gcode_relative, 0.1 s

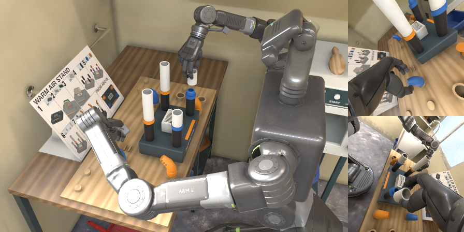R 361 -320 263, 0 -1 -100, 26 97 -1, 28, tips 15 25 124, 25 69 125, 6 69 125, -10 43 55, -22 42 51. L 549 4 123, 1 0 -100, 0 100 0, 41, tips 15 -19 124, 23 -75 125, 6 -75 125, -10 -40 66, -21 -39 60. Base. Camera 90 770 1009, 23 -72 -65, -95 -31 0

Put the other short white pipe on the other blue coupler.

T1 G91 G1 X-1.6 Y7.4 Z-2.4 A0.0 B0.0 C0.0 S13.6
T2 G91 G1 X0.0 Y0.0 Z0.0 A0.0 B0.0 C0.0 S41.6
